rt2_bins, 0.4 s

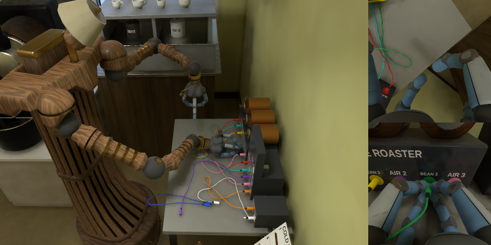R 797 275 44, 92 31 -24, 6 -73 -68, 9, tips 0 -19 179, 14 0 179, 1 9 179, -12 0 179. L 476 464 158, 0 0 -100, -97 -26 0, 23, tips 0 21 163, 145 0 158, 0 -21 163, -146 0 157. Base. Camera 950 -1029 1328, -27 72 -64, 95 31 -5

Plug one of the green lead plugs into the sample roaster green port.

0 131 128 127 128 128 128 255 128 131 126 124 128 124 128 123 124 132 128 125 128 128 128 128 128 128 226 128 128 128 128 128 128 128 128 128 128 128 128 128 128 128
